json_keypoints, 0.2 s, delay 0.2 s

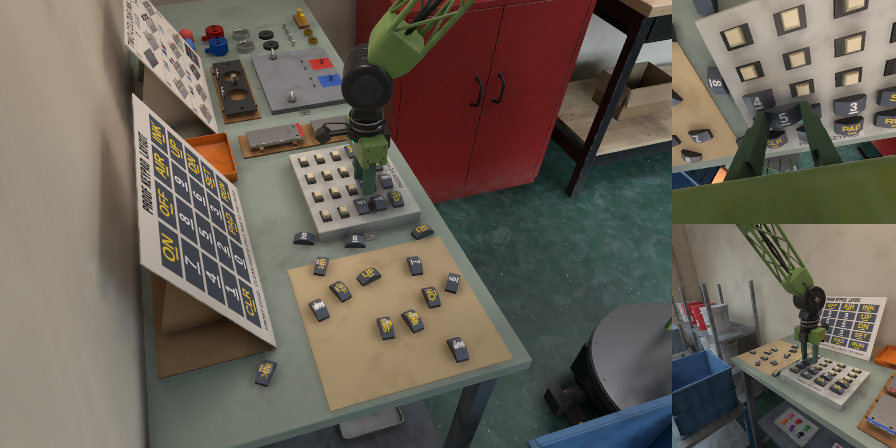R 912 -132 913, 0 1 -100, 21 -98 -1, 40. Base. Camera 1039 676 1613, -6 -71 -70, -100 9 0
{"arm": {"points": [912.1, -133.2, 1033.0, 905.3, -103.1, 913.2, 917.8, -161.5, 912.7]}, "base": [0.0, 0.0, 0.000]}

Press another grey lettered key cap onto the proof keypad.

{"arm": {"points": [932.3, -157.2, 1028.8, 927.1, -132.9, 908.8, 937.1, -181.7, 908.8]}, "base": [0.0, -0.1, 0.000]}
